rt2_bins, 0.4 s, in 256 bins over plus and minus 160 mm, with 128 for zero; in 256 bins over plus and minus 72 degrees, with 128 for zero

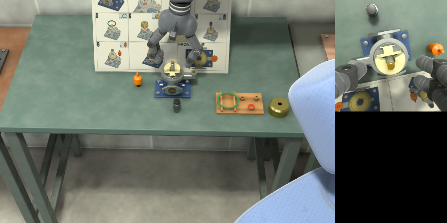R 773 76 127, 0 10 -99, 53 84 9, 69, tips 0 -46 177, 15 45 178, -15 45 178. Base. Camera -232 378 1070, 64 -18 -75, -28 -96 -1

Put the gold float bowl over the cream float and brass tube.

0 128 127 133 128 128 128 138 128 128 128 128 128 128 128 128 128 128 128 128
